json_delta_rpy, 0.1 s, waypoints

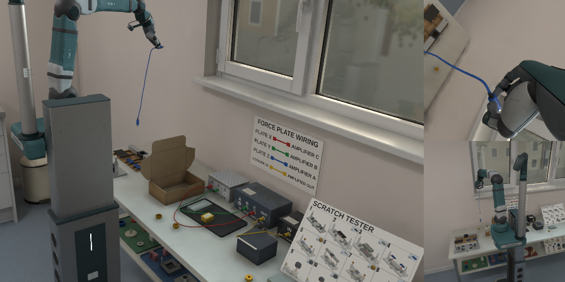R 156 -514 690, -47 -42 -78, 85 -44 -27, 2, tips 17 34 106, 18 58 108, 7 45 63. Base. Camera -1629 552 1012, 73 -58 -36, -61 -79 6

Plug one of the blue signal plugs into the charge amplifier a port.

{"arm": {"position": {"x": -2.1, "y": 10.8, "z": 20.7}, "rotation": {"roll": 0.1, "pitch": 0.1, "yaw": -0.1}, "grip": 0.00, "thumb": {"thumb_x": 0.0, "thumb_y": 3.0, "thumb_z": -1.0}, "index": {"index_x": 1.0, "index_y": -4.0, "index_z": -2.0}, "middle": {"middle_x": 0.0, "middle_y": -0.8, "middle_z": 0.6}}, "base": {"forward": 0.7, "left": 0.0, "turn_left": 0.0}}
